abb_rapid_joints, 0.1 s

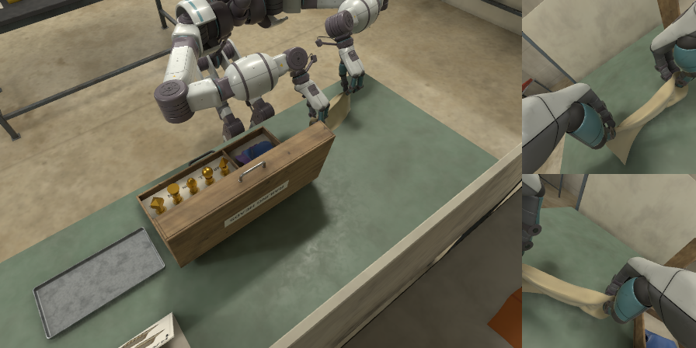R joints 128 40 -84 120 57 -87 78, 719 -44 99, 2 0 -100, 100 1 2, 0, tips 22 50 151, 30 68 154, 6 66 153. L joints 126 55 -78 127 62 -87 70, 685 157 129, 1 0 -100, -100 0 -1, 0, tips 23 -50 152, 30 -68 154, 6 -64 152. Torso joints 277. Base. Camera 1421 -769 1056, -51 33 -79, 58 81 -4
T_ROB_R: MoveAbsJ [127.6,40.2,-84.3,119.8,57.1,-87.4,78.4], vmax, fine, tool0;
T_ROB_R: g_MoveTo 0.0;
T_ROB_R: Set_thumb [21.8,50.2,151.1];
T_ROB_R: Set_index [29.7,68.2,153.7];
T_ROB_R: Set_middle [6.1,66.0,152.5];
T_ROB_L: MoveAbsJ [126.4,55.0,-78.1,126.8,61.9,-87.1,70.3], vmax, fine, tool0;
T_ROB_L: g_MoveTo 0.0;
T_ROB_L: Set_thumb [22.7,-49.5,151.9];
T_ROB_L: Set_index [29.7,-67.8,154.2];
T_ROB_L: Set_middle [6.2,-63.6,152.1];
Set_torso [277.4];
Set_base [0.0,0.0,0.0];

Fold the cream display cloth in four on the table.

T_ROB_R: MoveAbsJ [127.3,40.3,-84.2,120.8,56.9,-87.9,79.1], vmax, fine, tool0;
T_ROB_R: Set_thumb [24.3,69.3,143.1];
T_ROB_R: Set_index [29.1,53.6,147.6];
T_ROB_R: Set_middle [6.1,61.9,150.5];
T_ROB_L: MoveAbsJ [126.2,55.4,-77.8,128.3,62.3,-87.8,71.1], vmax, fine, tool0;
T_ROB_L: Set_thumb [24.2,-70.8,143.2];
T_ROB_L: Set_index [28.8,-52.6,147.5];
T_ROB_L: Set_middle [6.7,-60.2,150.3];
Set_base [0.0,-0.1,0.0];
